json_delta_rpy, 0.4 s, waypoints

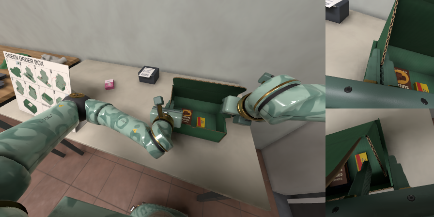R 504 -173 153, 56 -4 -82, -11 -99 -2, 30. L 530 49 129, 97 -4 -25, -3 -100 4, 2. Base. Head 12 48. Camera 200 16 465, 65 14 -74, 21 -98 0

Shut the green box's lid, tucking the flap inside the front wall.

{"right": {"position": {"x": -14.8, "y": -36.2, "z": 68.4}, "rotation": {"roll": -0.3, "pitch": 9.6, "yaw": 3.1}, "grip": 0.11}, "left": {"position": {"x": 0.0, "y": 0.1, "z": -0.7}, "rotation": {"roll": -0.5, "pitch": 0.5, "yaw": 0.1}, "grip": 0.00}, "base": {"forward": -0.1, "left": 0.0, "turn_left": 0.0}, "head": {"pan": -0.2, "tilt": 0.0}}
